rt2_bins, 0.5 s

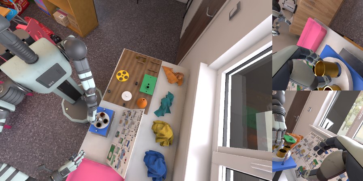R 534 -239 1006, -15 64 -75, 48 71 51, 50, tips 13 8 105, 20 71 105, 5 71 105, -8 34 55. L 442 -34 928, 19 9 -98, -38 93 2, 28, tips 13 -17 104, 20 -59 105, 5 -57 105, -8 -37 47. Base. Camera 677 -5 1829, -14 33 -93, 79 60 10

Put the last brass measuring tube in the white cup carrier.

0 128 128 128 128 128 128 98 128 128 128 128 128 128 128 128 128 128 128 128 130 127 122 123 128 128 212 128 128 128 128 128 128 128 128 128 128 128 128 128 128 128
